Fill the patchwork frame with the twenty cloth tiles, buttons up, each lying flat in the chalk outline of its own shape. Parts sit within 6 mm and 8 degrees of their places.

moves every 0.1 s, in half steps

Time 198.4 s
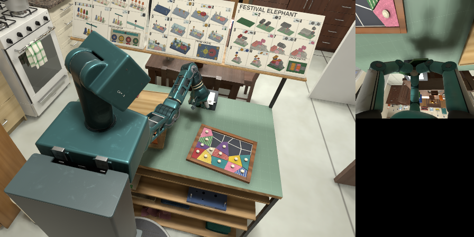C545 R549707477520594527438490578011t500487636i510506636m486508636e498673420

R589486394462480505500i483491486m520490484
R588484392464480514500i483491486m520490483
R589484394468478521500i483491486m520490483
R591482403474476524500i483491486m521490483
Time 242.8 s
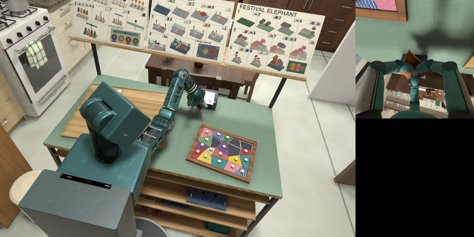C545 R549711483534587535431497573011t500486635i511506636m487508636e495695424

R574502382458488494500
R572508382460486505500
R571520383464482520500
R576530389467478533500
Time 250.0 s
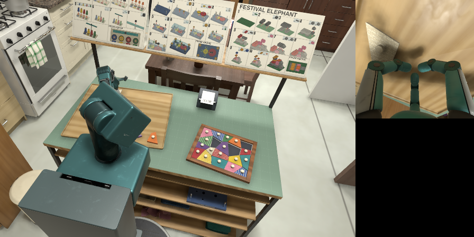C545 R420729507500600500500500400016t500483636i514508636m486508636e439688428

hold
R504500519510504500500t500501500
R508500543523508499500t500503499i497498499m503498499
R511498564538512497500t500502500i499499500m501499500
R510494577548512497500t500502499i497499499m503499499
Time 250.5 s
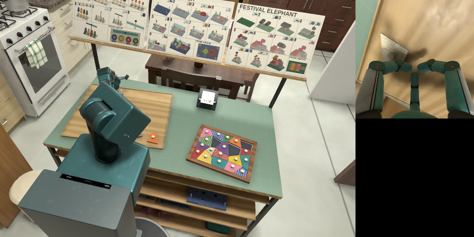C545 R421729513501599510496510401014t500485636i513508636m487508636e439689428

R503490583558506498500t500500501i500500501m500500501
R496488583564498497500
R488494567556492497500
R482502547544490498500
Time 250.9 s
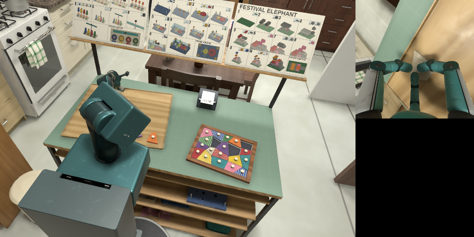C545 R422727532503586552495552415013t500485637i512507637m487507637e439697425

R483514527529490499500
R486520515519492498500
R492524508
R497526503504498501500
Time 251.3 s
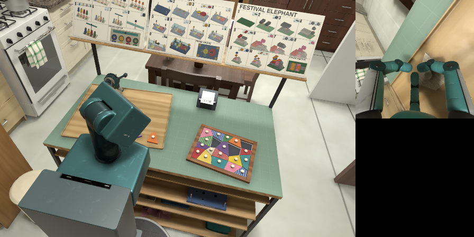C545 R419730537501577564500564423013t500485637i513507637m487507637e439701424

R500526500
R501524496
R500514492496500499500
R498506483490500500500
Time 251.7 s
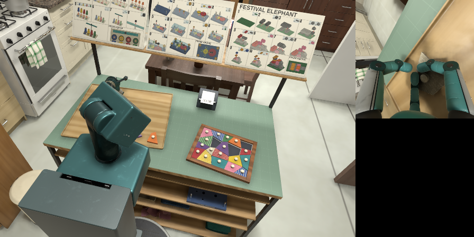C545 R419735536500577563500563423013t500485637i512507637m487507637e439703423

R496502474484500500500
R492504463477500501500
R490504454469500501500
R486504445463500499500
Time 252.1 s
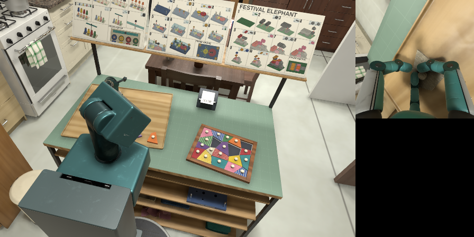C545 R417736529500586551499551414013t500485637i512507637m487507637e439704422

R485504441459500500500
R486502439459500500500
R488502439459500500500
R487502441461500501500
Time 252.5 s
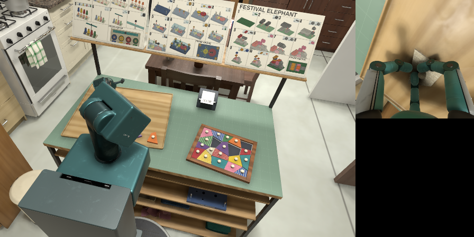C545 R414737516500597525499525403013t500485637i512507637m487507637e437699424

R488500448465500500500
R490500454469500499500
R493500468477500501500
R497500479484500500500t500498500i502501500m498501500
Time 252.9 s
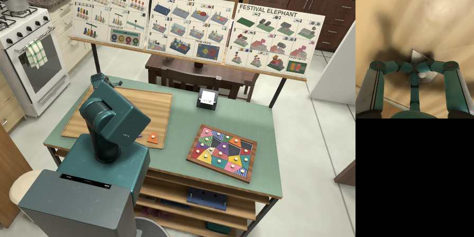C545 R412737506500600504499504400013t500485637i512507637m487507637e435693425

R500492492t500492500i507504500m493504500
R500482500
R500472502
R500470500500502500500
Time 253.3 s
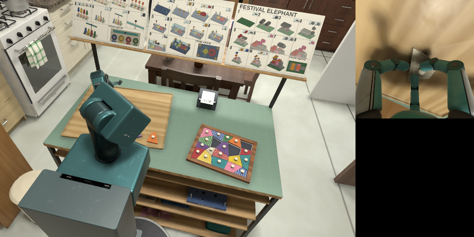C545 R412734505500600500499500400027t500478637i519511637m481511637e435689426

R500480492500516500500
R499492485500532500500
R499502479500546500500
R497504477500550500500
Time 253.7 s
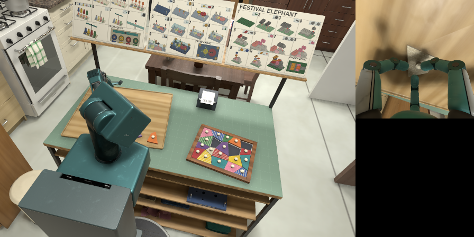C545 R412731502500600500480500402029t500477637i519511637m481511637e433690425

R499502479500540500500
R499500485500528500500
R499500494498514500500
R500500498499506498500
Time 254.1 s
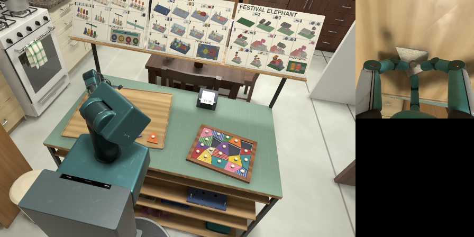C545 R412732499499600500459500409029t500477637i519511637m481511637e431691424

hold
R500500498500500500500
hold
R500500500
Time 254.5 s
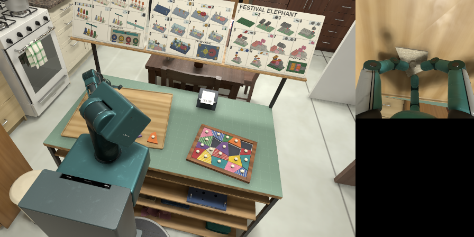C545 R412732499500600500458500409029t500477637i519511637m481511637e431690424

hold
hold
R503504503
R505510505
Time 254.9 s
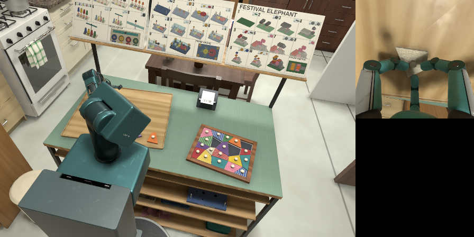C545 R412732499500600500458500409029t500477637i519511637m481511637e431690424

R505518505
R501522502
R500522500
R500518500
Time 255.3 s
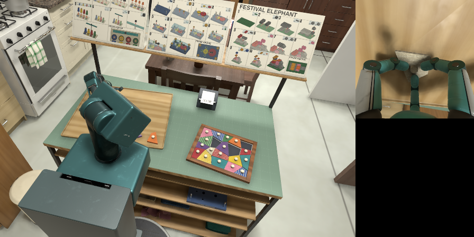C545 R413736500500600500458500409029t500477637i519511637m481511637e431691424

R500510500
hold
hold
Rt500506500i495497500m505497500
hold
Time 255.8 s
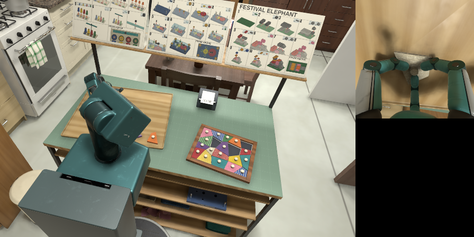C545 R413737500500600500458500409028t500477637i519511637m481511637e431692424

hold
Rt500504500i495497500m505497500
Rt500504500i495497500m505497500
Rt500504500m501500500
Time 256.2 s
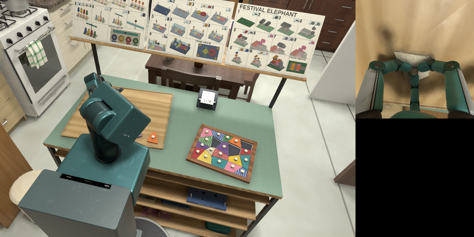C545 R412737500500600500458500409014t500484637i513507637m486508637e431692424

Rt500500499i499499499m501499499
Rt500505495i492496493m508495493
Rt500510492i486492488m516491488
hold
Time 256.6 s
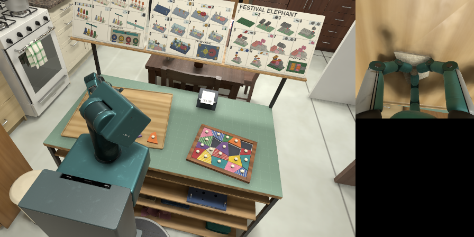C545 R413737500500600500458500409011t500485635i511507636m488507636e431692424

Rt500509494i488493491m513492490
hold
hold
R500496500
R500488500e500486500
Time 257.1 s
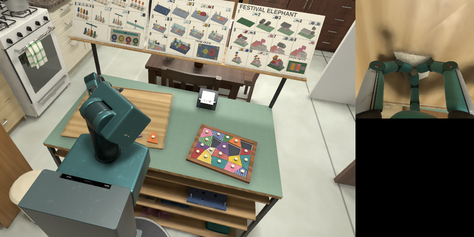C545 R413737500500600500458500409011t500485635i511507636m488507636e431692424

R500474500e500474500
R500462500e500462500
R500452498e500456500
R500442500e498448501
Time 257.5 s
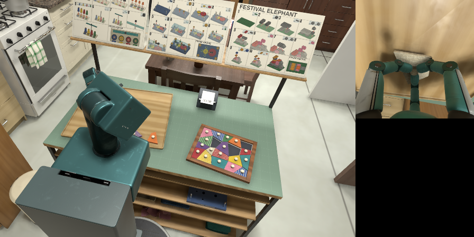C545 R413728500500600500458500409011t500485635i511507636m488507636e431685424

R500446500e498450500
R500452500e500452500
R500456500e500454500
R500456500e500454500
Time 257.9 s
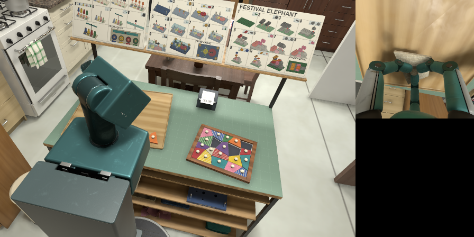C545 R412718500500600500458500409011t500485635i511507636m488507636e431675424

R500452500e500454500
R500452500e500454500
R500456500e500456500
R500456500e500456500
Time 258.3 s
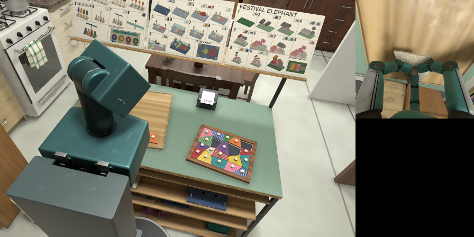C545 R412709500500600500458500409011t500485635i511507636m488507636e431665424

R500456500e500456500
R500456500e500456500
R500456500e500456500
R500462498e500460500
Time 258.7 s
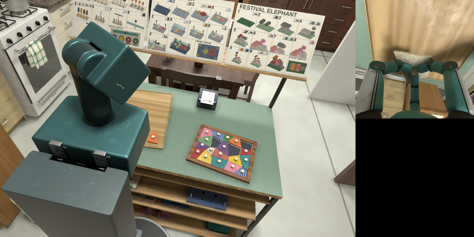C545 R412700500500600500458500409011t500485635i511507636m488507636e431656424

R500472500e500464498
R500486500
hold
hold
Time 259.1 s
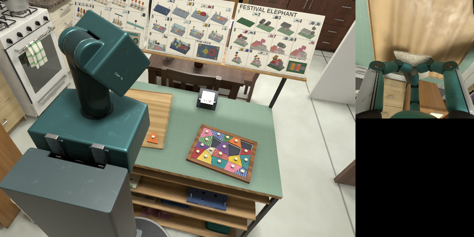C545 R412697500500600500458500409011t500485635i511507636m488507636e431652424

hold
hold
hold
B495500495
B485500482
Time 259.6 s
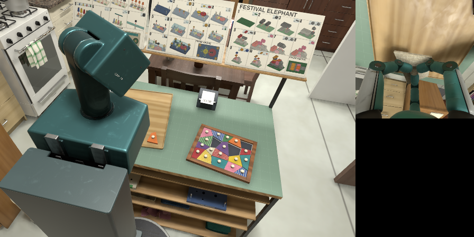C545 R414698499500600500458500409011t500485635i511507636m488507636e431652424

R502498499 B470501465
R504494493 B457502449
R504492491 B446503438
B440504431
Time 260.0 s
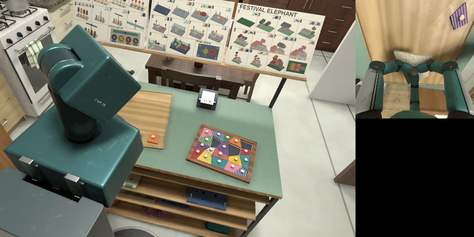C545 R435697486500600500445500417011t500485635i511507636m488507636e440652411

R500498498 B436504427
B437504427
B441504432
B449503441
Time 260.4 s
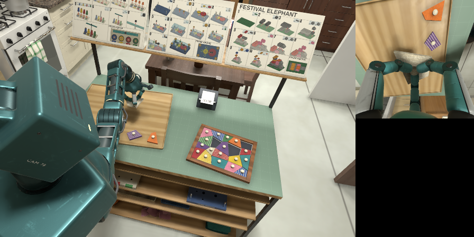C545 R460697464500600500429500430011t500485635i511507636m488507636e450652389

B460502455
R499502504 B473501471
R499504506 B488501486
R498506508 B502500491
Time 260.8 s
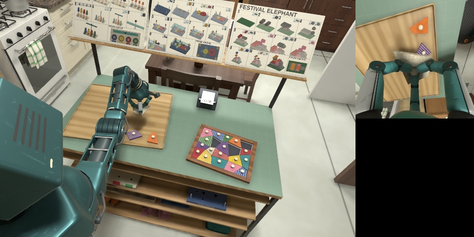C545 R467697454500600500424500435011t500485635i511507636m488507636e452652378

B516500483
B528500467
R508500502 B540499453
R510502502 B549498440
